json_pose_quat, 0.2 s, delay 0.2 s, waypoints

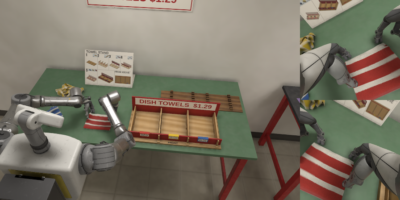R 701 -83 41, -36 21 -91, 93 0 -37, 85, tips 10 0 134, 26 101 135, 7 102 135, -11 43 72. L 698 66 39, -37 -21 -91, -92 -1 38, 84, tips 10 0 134, 26 -101 136, 7 -101 135, -11 -43 71. Base. Camera -454 -491 1363, 71 7 -70, 11 -99 1
{"right": {"position": [0.701, -0.083, 0.041], "rotation": [0.204, -0.704, -0.678, 0.060], "gripper": 0.085, "thumb": [0.010, 0.000, 0.134], "index": [0.026, 0.101, 0.135], "middle": [0.007, 0.102, 0.135], "ring": [-0.011, 0.043, 0.072]}, "left": {"position": [0.698, 0.066, 0.039], "rotation": [0.208, 0.707, -0.673, -0.064], "gripper": 0.084, "thumb": [0.010, 0.000, 0.134], "index": [0.026, -0.101, 0.136], "middle": [0.007, -0.101, 0.135], "ring": [-0.011, -0.043, 0.071]}, "base": [0.000, 0.000, 0.000]}

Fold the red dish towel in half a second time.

{"right": {"position": [0.702, -0.083, 0.042], "rotation": [0.203, -0.704, -0.678, 0.059], "thumb": [0.010, 0.001, 0.134], "index": [0.025, 0.102, 0.135], "middle": [0.006, 0.102, 0.135], "ring": [-0.011, 0.043, 0.071]}, "left": {"position": [0.700, 0.067, 0.040], "thumb": [0.011, 0.000, 0.134], "ring": [-0.011, -0.044, 0.071]}}
